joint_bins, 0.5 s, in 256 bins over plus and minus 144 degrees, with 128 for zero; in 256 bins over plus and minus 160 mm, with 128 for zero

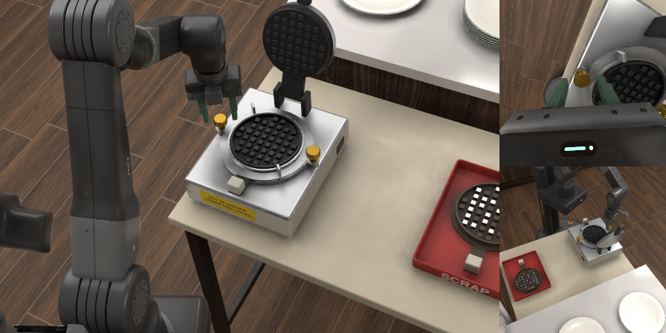R joints 8 39 86 0 55 167, 550 -132 900, 1 0 -100, 9 -100 0, 50. Torso joints 423. Base. Camera -493 -367 2047, 61 11 -78, 6 -99 -9

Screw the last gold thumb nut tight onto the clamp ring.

131 114 143 130 108 128 115 128 128 128 128
